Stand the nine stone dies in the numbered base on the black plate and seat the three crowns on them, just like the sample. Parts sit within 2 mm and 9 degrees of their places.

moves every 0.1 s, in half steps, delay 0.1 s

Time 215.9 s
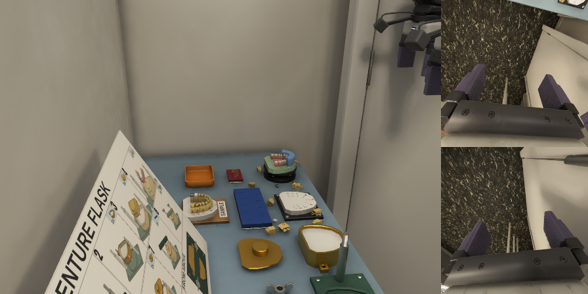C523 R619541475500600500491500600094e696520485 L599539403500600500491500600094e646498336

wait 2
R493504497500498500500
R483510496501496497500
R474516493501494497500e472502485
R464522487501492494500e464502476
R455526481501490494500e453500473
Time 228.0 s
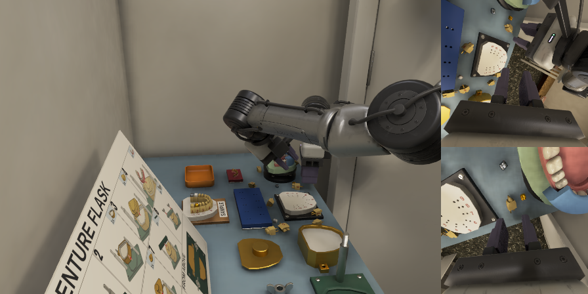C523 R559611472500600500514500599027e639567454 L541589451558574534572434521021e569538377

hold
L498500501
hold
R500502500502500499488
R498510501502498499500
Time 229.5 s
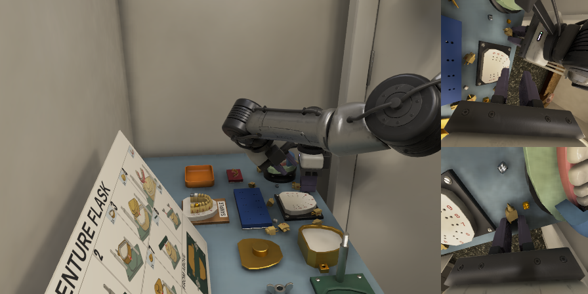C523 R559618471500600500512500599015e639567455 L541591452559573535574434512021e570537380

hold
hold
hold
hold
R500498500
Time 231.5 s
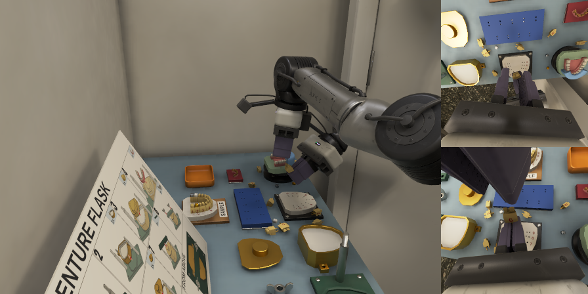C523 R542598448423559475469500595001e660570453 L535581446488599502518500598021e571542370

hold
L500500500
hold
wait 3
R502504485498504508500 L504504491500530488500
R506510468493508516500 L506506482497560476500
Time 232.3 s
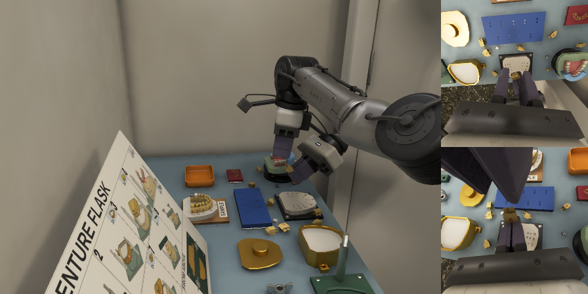C523 R542598448422558475469500595001e660570453 L536581446489599502519500598021e571542370

R511514450489512524500 L505506478499572472500
R510512451486516527500 L507502484504574472500
R508508471491512520500 L507502489508574471500
R505502490495504508500 L505504490513572471500
L506508491515572472500
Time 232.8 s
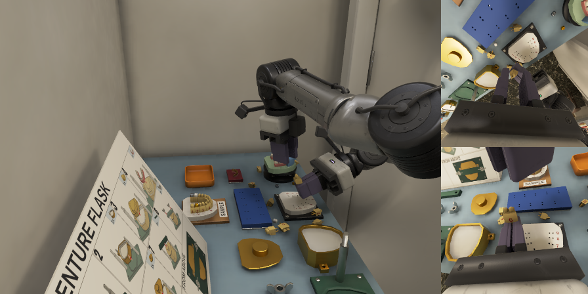C523 R545601438411541479478504598001e666569447 L537583442516599503575486565021e566538367

L509512492519568474500
L515524493516552481500
L517534497510532486500
L513526499506516494500
hold
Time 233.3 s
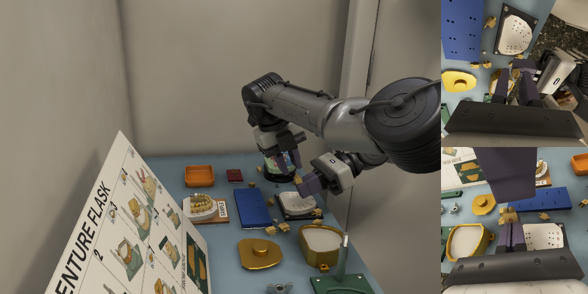C523 R545601438411540478478504598001e667569447 L541588440536593504591464522021e565537368

hold
L498500501
hold
hold
hold
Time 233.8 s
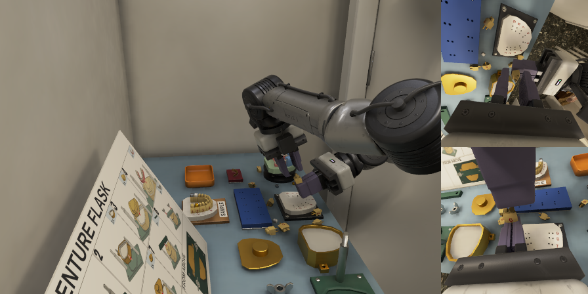C523 R545601438411540478478504598001e667569447 L541589440536593504591464521021e566537369

L506502501499500506500
L509504504498500508500
R500500500 L511510503
L507514500
L507518500
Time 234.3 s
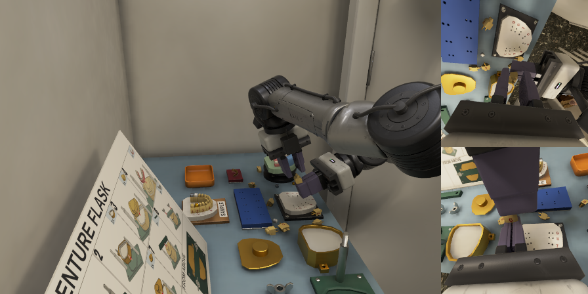C523 R545601438411540478478504597001e667569447 L543590441532595503592468522021e566538368

L507520500
L506518501
L503512501
L503506501
L503504501500500500487
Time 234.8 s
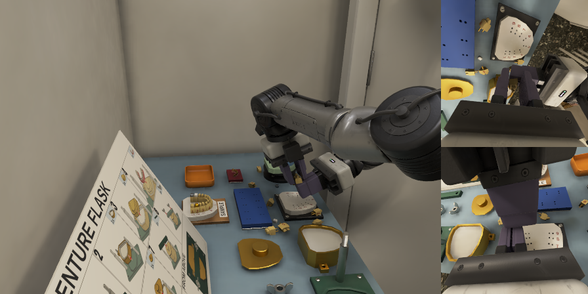C523 R545601438411540478478504598001e667569447 L544594441532595503592468522021e568540369

hold
hold
hold
hold
L500500500
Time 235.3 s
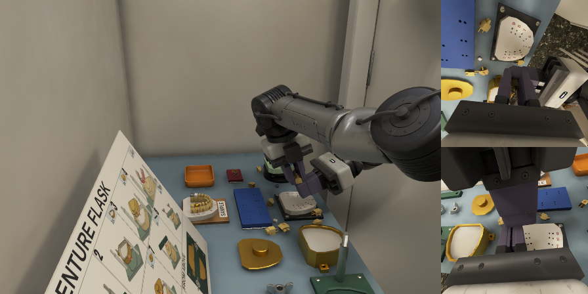C523 R545601438411540478478504597001e667569447 L544595441532595503592468522015e568540369

R500500500500500500510
R498500501500500500509
hold
hold
R500500500
hold
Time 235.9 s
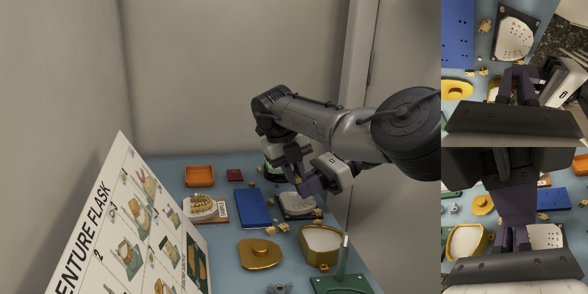C523 R545601438411540478478504597010e666569447 L544595441532595503592468522014e568540369

R504502500502500499500
R529506505506504494500e527498490
R552508508507506489500e546496490
R543508504505504490500e535498511
R515504502e513504532
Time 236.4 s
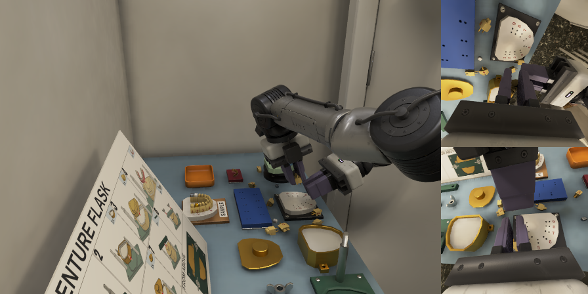C523 R552602439413546482481502598010e672569446 L544595441533595503592468522014e568540369

Re500508542
R498498501500500500511e499508540 L498498501499498503500
R524498501507504489500e516498507 L503494508495486508500
R557496505517510471500e539486452 L505490520490468514500
R579492505522514460500e548480433 L514498534485448521500
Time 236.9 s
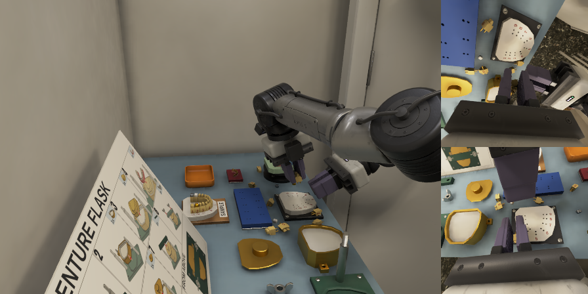C523 R555602440416552486483498599010e674569453 L544594442529596503591472529014e568540368

R586488505525516456500e545482451 L521516541485436528500
R589484510524516459500e543484475 L524538546487432532500
R589482510522514463500e541488498 L522552547490434530500
R579484505515510472500e539490506 L517560532495452522500
R563488503510506482500e536490501 L508560514497478511500
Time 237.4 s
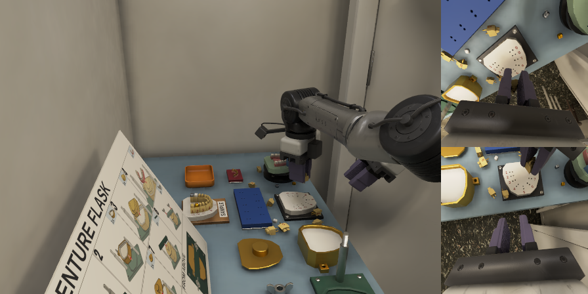C523 R578598442439579510493482598021e687565444 L549602453503600500564498577014e575545376

R538492500 L500542500500494504500
L499518498
L497502499500500500500
hold
L500500500
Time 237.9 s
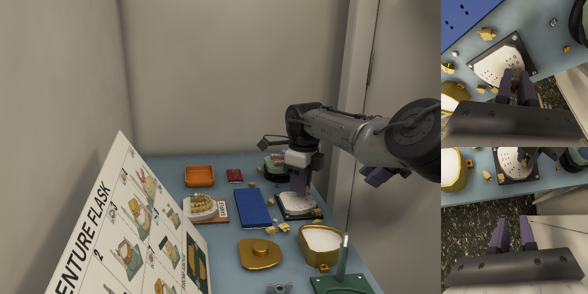C523 R585596442444582513493480598021e692564444 L550609454500600500560500580014e579547380

hold
L502504496502498499500
R500500500 L502506496
L502508499
L501506502
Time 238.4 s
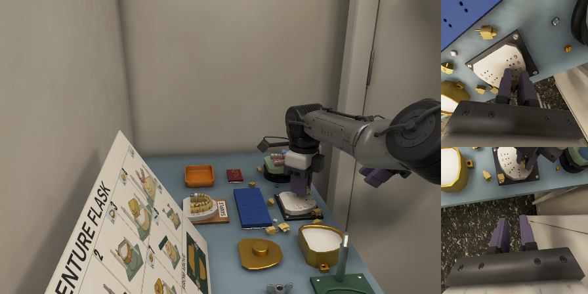C523 R585596442444582513493480598021e692564444 L550610453501600501559499581014e579547379

L501504502
hold
L499502498
hold
hold
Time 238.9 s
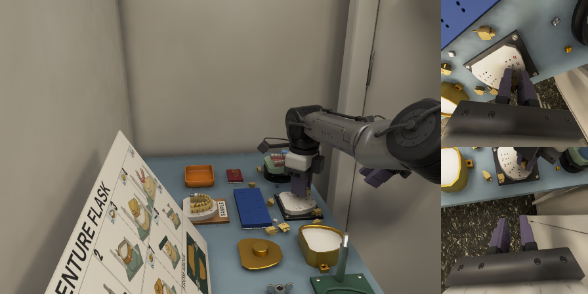C523 R585596442444582513493480598021e692564444 L550611454501600501559499581014e580547379

hold
L500500500
L500498500
L497498502501500502500
L493498504
hold
L497500502
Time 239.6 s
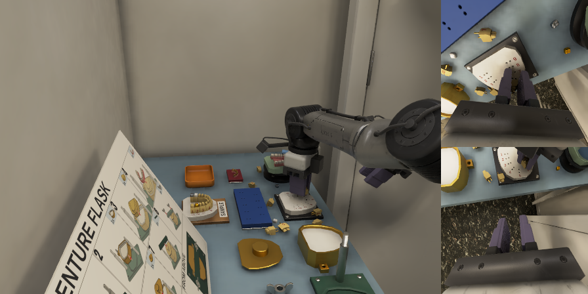C523 R585596442444582513493480598021e692564444 L549611454500600501559499581014e580547380

L500504500
L500506500
L500510500
L500514500
L502518499
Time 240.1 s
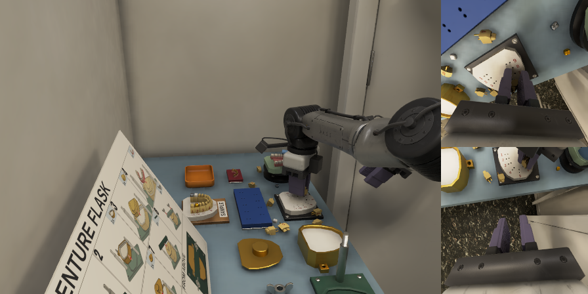C523 R585596442444581513493480598021e692563444 L549611454500600501559499581014e580547380

L503500501500500500500
hold
hold
hold
hold
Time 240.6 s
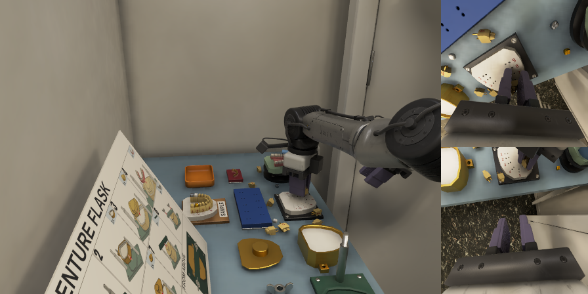C523 R585596442444582513493480598021e692564444 L549611454500600501559499581014e580547381

hold
L502500499
L502502499
L499506498
L499508498501500502500
L500508500
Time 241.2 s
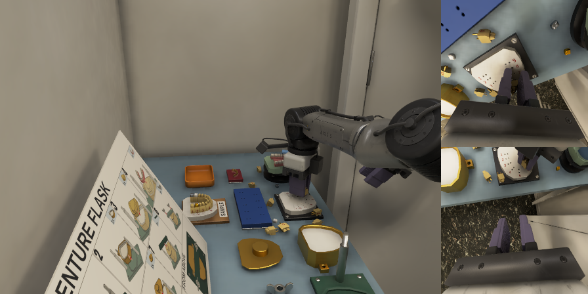C523 R585596442444582513493480598021e692564444 L549611454500600501559499581014e580547380

L502506499
L502504499
L502506499
L502508499
L500508500
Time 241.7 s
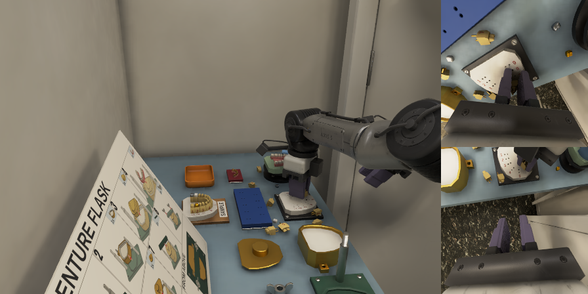C523 R585596442444581513493480598021e692564444 L549613454499600501559499581014e580547380

L500506500
L500506500
hold
hold
L502506499
hold
L499506498
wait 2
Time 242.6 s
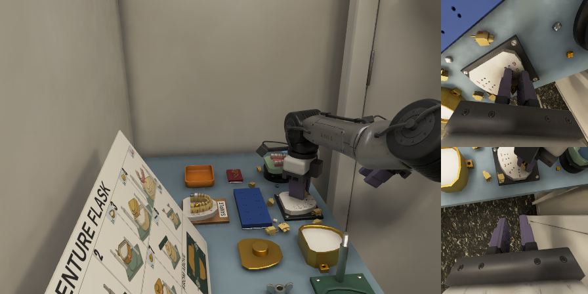C523 R585596442444582513493480598021e692564444 L549613454500600501559499581014e581547381

L498506501
hold
hold
L501504502
L502504503
L501504502
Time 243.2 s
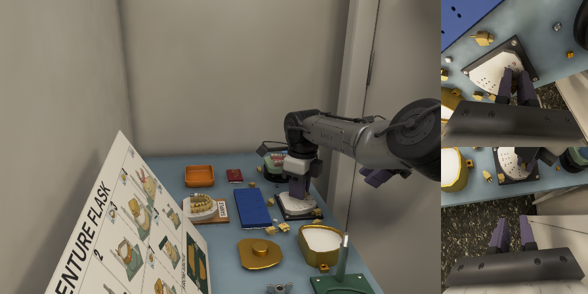C523 R585596442444582513493480598021e692564444 L549614454500600501559499581014e581547381

L503506501
L504506500
hold
L503506498
L504506495
hold
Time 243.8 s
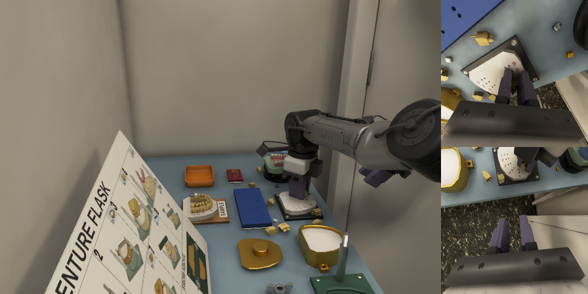C523 R585596442444581513493480598021e692564444 L549613454499600501559499581014e581547381

L501506494
L501508494
L499508494
hold
L497508495
L494508494
L495506496
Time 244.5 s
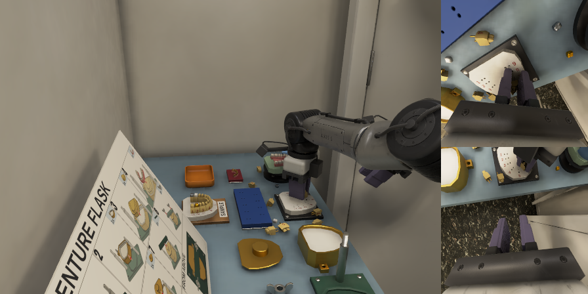C523 R585596442444582513493480598021e692564444 L549614454500600502559499581014e581547381

L493506497
L493506500
hold
L494504501
L495504503
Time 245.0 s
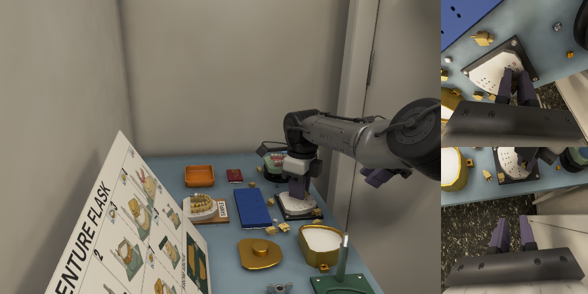C523 R585596442444582513493480598021e692564444 L549614454501600501559499581014e581547381

L494504506
L496504505
L499504506
L500502507
hold
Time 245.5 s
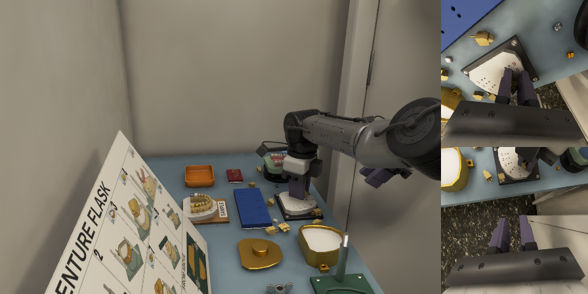C523 R585596442444582513493480598021e692564444 L549614454500600501559499581014e581547382

L503502505
L505504504
hold
hold
L507504500
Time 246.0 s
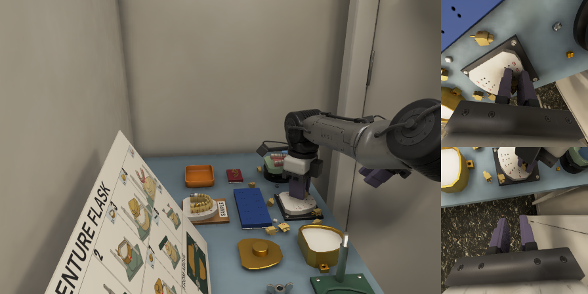C523 R585596442444581513493480598021e692564444 L549614454499600501559500581014e581547381

L507506500
L506506499
L507506496
L506508494
L505508492
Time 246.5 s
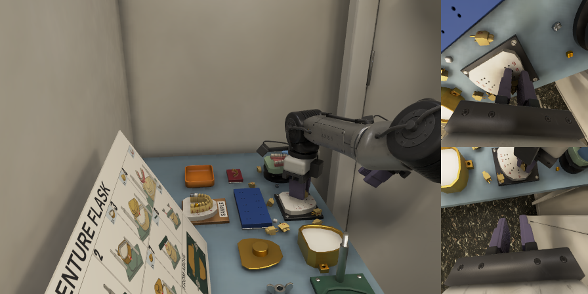C523 R585596442443581513493480598021e692564444 L549614454499600502559499581014e581548381

hold
L502508492
L500510488
hold
L496508490
hold
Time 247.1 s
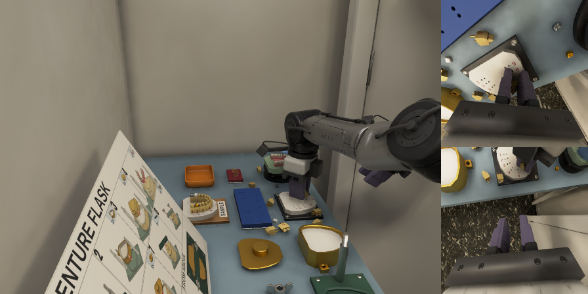C523 R585596443444581513493480598021e692564444 L549614454500600502559499581014e581548380

L494508490
L492508491
hold
L491508494
L490508495
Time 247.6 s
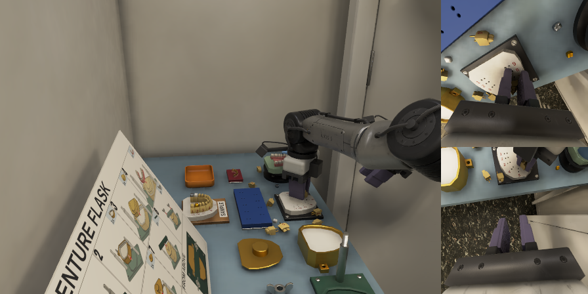C523 R585596442444582513493480598021e692564444 L549614454500600501559499581014e581547381

L491506496
hold
L492504498
L491504501
L494504501
L496504500
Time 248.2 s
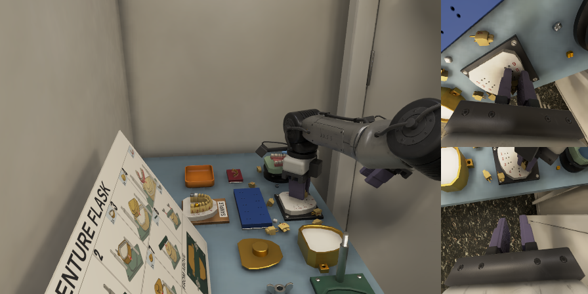C523 R585596442444582513493480598021e692564444 L549614454501600501559499581014e581547382

hold
L497504502
L498504501
L499504498
hold
L497504499
hold
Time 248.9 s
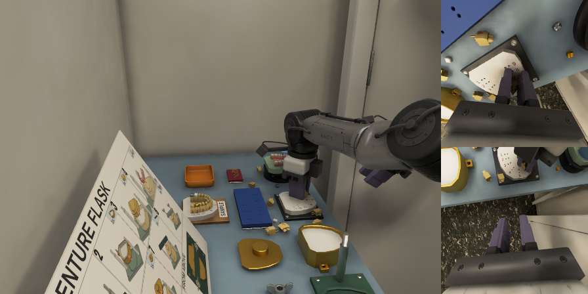C523 R585596442444582513493480598021e692564444 L549614454500600501559499581014e581547381

L499506498
L499506498500502500500
L497506499500504500500
L496506498500500500500
L499506498498494501500
L499506498498492501500
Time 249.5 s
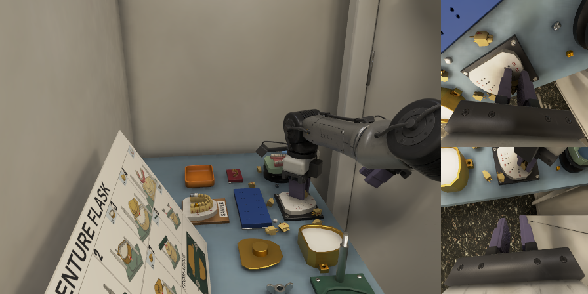C523 R585596442444582513493480598021e692564444 L549614454501600501560499580014e581547381

L496504498501498502500
L497506499501504502500
L499506498500508500500
L499506498500504500500
L497504499500496500500
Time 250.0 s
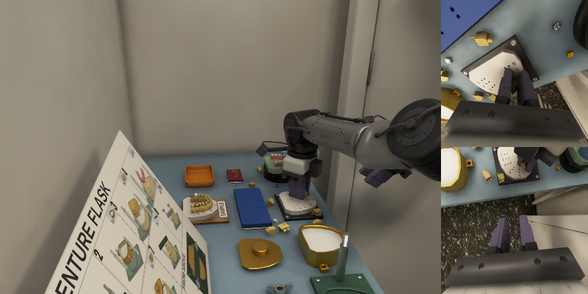C523 R585596442444581513493480598021e692564444 L549614454501600501560499580014e581547381

L499506498501492502500
hold
L501506497498502501500
L501506497500506500500
hold
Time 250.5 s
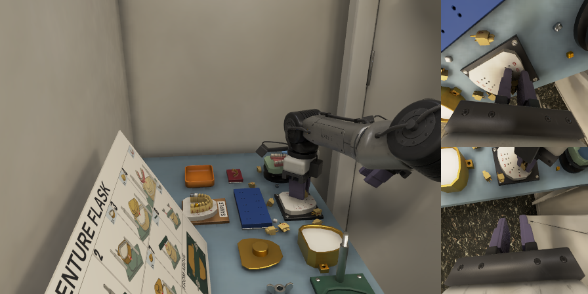C523 R585596442444581513493480598021e692564444 L549614454500600501559499581014e581548381

L501506497500498500500
L500506496500494500500
hold
L498506497500500500500
L498506497498506501500
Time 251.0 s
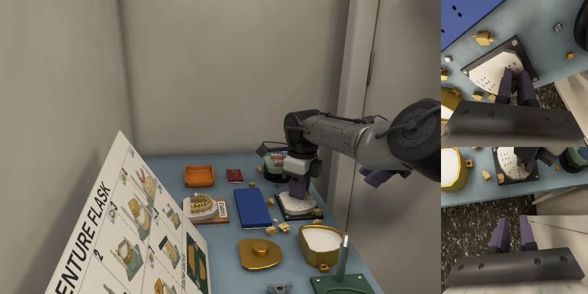C523 R585596442444582513493480598021e692564444 L549614454500600501558499581014e581548381

L500508496
L498508497500500500500
L496506498500494500500
hold
L499506498
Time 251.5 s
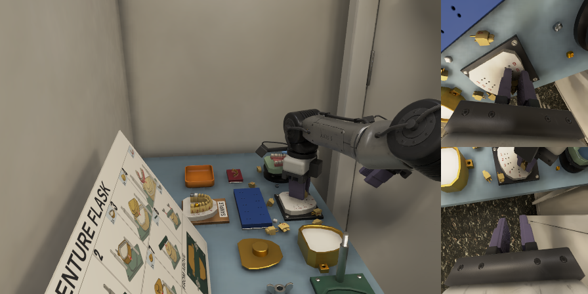C523 R585596442444582513493480598021e692564444 L549614454501600501558499581014e581547381

L499506498501504502500
L498506501501506502500
L500506500
L500506500500496500500
L502506499500492500500
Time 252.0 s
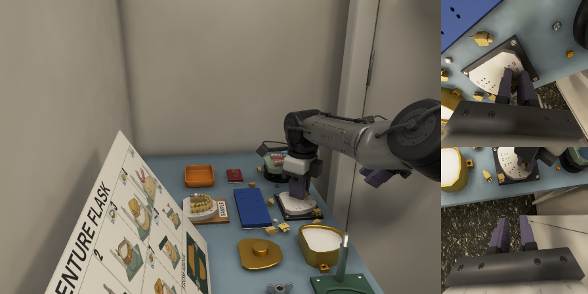C523 R585596442444582513493480598021e692564444 L549614454500600501560499580014e581547381

L502504499500496500500
L502506496500504500500
L502506496500508500500
hold
L501508494500498500500
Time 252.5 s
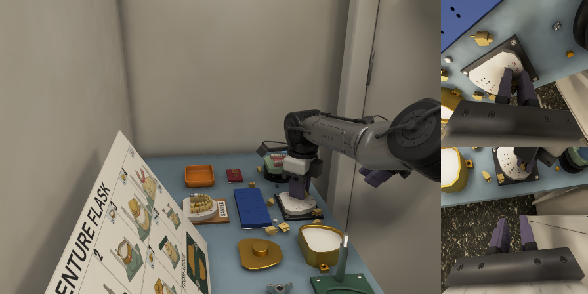C523 R585596442444581513493480598021e692564444 L549614454500600501560499580014e581548381

L500508493500494500500
L499508494
L499508494500500500500
L497508492500504500500
hold
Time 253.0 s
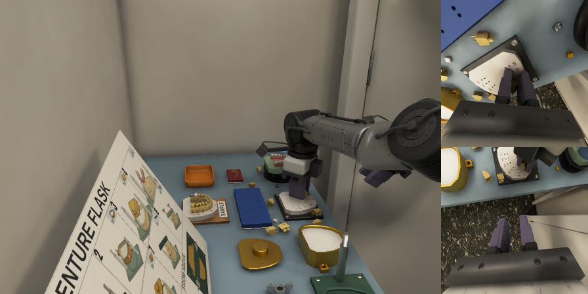C523 R585596442444582513493480598021e692564444 L549614454500600501559499581014e581548381

L497506495498500501500
L494508494498498501500
hold
L495506496501496502500
L494506499
